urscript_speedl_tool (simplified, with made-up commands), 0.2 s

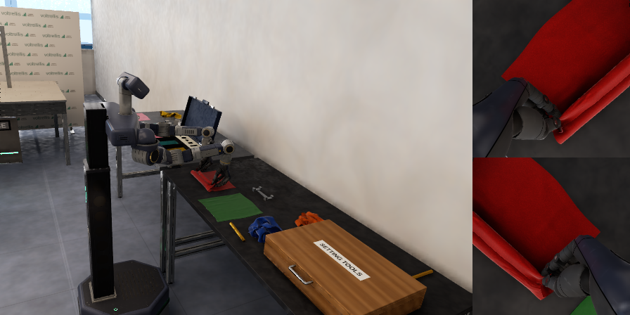R -54 913 1983, -59 75 -31, 57 66 50, 0, tips 15 42 125, 22 52 126, 4 51 126, -13 47 122, -27 49 109. L -153 912 2170, -59 74 -32, -72 -66 -19, 0, tips 16 -42 125, 22 -54 127, 3 -45 124, -12 -47 122, -28 -49 109. Base. Camera 1799, 3 35 94, 100 -8 0

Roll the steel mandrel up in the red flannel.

right: speedl(in_tool([-0.002, 0.006, -0.011, 0.06, 0.00, 0.01]), a=5)
right: rq_move(255)
right: set_thumb([-0.007, -0.053, 0.032])
right: set_index([0.007, 0.040, 0.022])
right: set_middle([-0.003, 0.029, 0.009])
right: set_ring([0.000, 0.016, 0.000])
right: set_little([-0.005, 0.025, 0.005])
left: speedl(in_tool([-0.002, -0.007, -0.010, 0.00, 0.00, 0.00]), a=5)
left: rq_move(253)
left: set_thumb([-0.004, 0.054, 0.031])
left: set_index([0.004, -0.038, 0.017])
left: set_middle([-0.005, -0.029, 0.011])
left: set_ring([-0.005, -0.024, 0.000])
left: set_little([-0.005, -0.024, 0.005])
set_base([0.000, 0.000, 0.00])
